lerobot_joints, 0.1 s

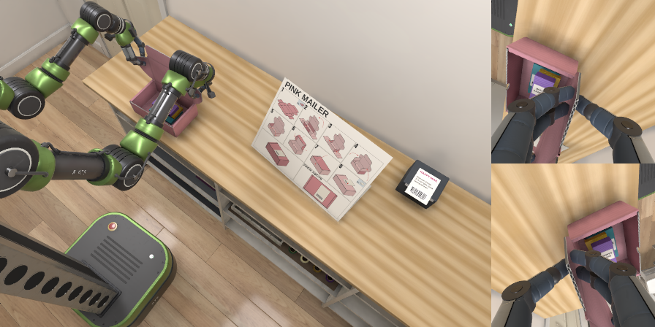R joints -4 22 89 0 -72 -150, 659 -135 161, 1 33 -95, -94 32 10, 0, tips 0 -9 145, 12 4 146, -12 9 147. L joints -4 21 89 0 -72 -149, 659 132 161, 2 -33 -95, 94 32 -9, 0, tips 0 7 145, 12 -6 146, -12 -10 146. Torso joints 728. Base. Camera 104 -732 1117, 38 27 -88, 57 -82 0
{"right_j1.pos": -4.0, "right_j2.pos": 21.5, "right_j3.pos": 89.3, "right_j4.pos": 0.0, "right_j5.pos": -72.4, "right_j6.pos": -149.7, "right_grip.pos": 0, "right_thumb_x.pos": 0.0, "right_thumb_y.pos": -9.0, "right_thumb_z.pos": 144.7, "right_index_x.pos": 11.5, "right_index_y.pos": 4.4, "right_index_z.pos": 145.8, "right_middle_x.pos": -11.5, "right_middle_y.pos": 8.9, "right_middle_z.pos": 146.7, "left_j1.pos": -4.4, "left_j2.pos": 21.5, "left_j3.pos": 89.3, "left_j4.pos": -0.3, "left_j5.pos": -72.3, "left_j6.pos": -149.3, "left_grip.pos": 0, "left_thumb_x.pos": 0.0, "left_thumb_y.pos": 7.3, "left_thumb_z.pos": 144.9, "left_index_x.pos": 11.5, "left_index_y.pos": -6.1, "left_index_z.pos": 145.8, "left_middle_x.pos": -11.5, "left_middle_y.pos": -10.2, "left_middle_z.pos": 146.4, "t1.pos": 727.6, "forward.pos": 0.0, "left.pos": 0.0, "turn_left.pos": 0.0}

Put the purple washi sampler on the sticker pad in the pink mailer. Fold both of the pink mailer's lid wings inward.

{"right_j1.pos": -6.1, "right_j2.pos": 19.4, "right_j3.pos": 92.7, "right_j4.pos": -8.7, "right_j5.pos": -76.3, "right_j6.pos": -135.0, "right_grip.pos": 0, "right_thumb_x.pos": 0.0, "right_thumb_y.pos": 1.3, "right_thumb_z.pos": 140.2, "right_index_x.pos": 11.5, "right_index_y.pos": -1.5, "right_index_z.pos": 142.8, "right_middle_x.pos": -11.5, "right_middle_y.pos": -0.4, "right_middle_z.pos": 142.9, "left_j1.pos": -6.6, "left_j2.pos": 19.3, "left_j3.pos": 92.8, "left_j4.pos": -9.4, "left_j5.pos": -76.3, "left_j6.pos": -134.4, "left_grip.pos": 0, "left_thumb_x.pos": 0.0, "left_thumb_y.pos": -3.6, "left_thumb_z.pos": 140.0, "left_index_x.pos": 11.5, "left_index_y.pos": 1.5, "left_index_z.pos": 142.2, "left_middle_x.pos": -11.5, "left_middle_y.pos": -0.1, "left_middle_z.pos": 142.4, "t1.pos": 727.7, "forward.pos": 0.2, "left.pos": -0.1, "turn_left.pos": 0.0}
